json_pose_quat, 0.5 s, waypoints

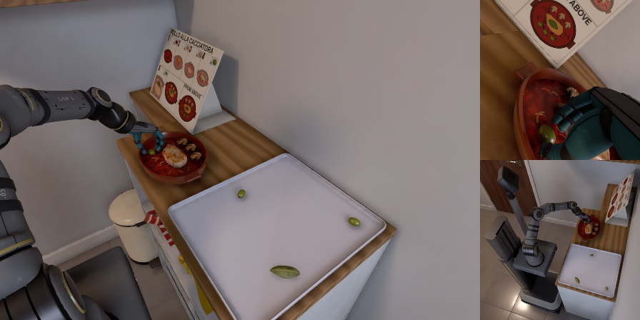R 348 452 40, 0 0 -100, 100 2 0, 27, tips 12 20 104, 18 59 105, 3 59 105. Base. Camera 201 -261 524, 44 65 -62, 83 -56 -1
{"arm": {"position": [0.348, 0.452, 0.040], "rotation": [0.002, -0.701, -0.713, -0.001], "gripper": 0.027, "thumb": [0.012, 0.020, 0.104], "index": [0.018, 0.059, 0.105], "middle": [0.003, 0.059, 0.105]}, "base": [0.000, 0.000, 0.000]}

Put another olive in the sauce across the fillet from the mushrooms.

{"arm": {"position": [0.380, 0.374, 0.079], "rotation": [0.001, -0.801, -0.598, -0.002], "gripper": 0.028, "thumb": [0.013, 0.018, 0.105], "index": [0.018, 0.060, 0.105], "middle": [0.004, 0.059, 0.105]}}
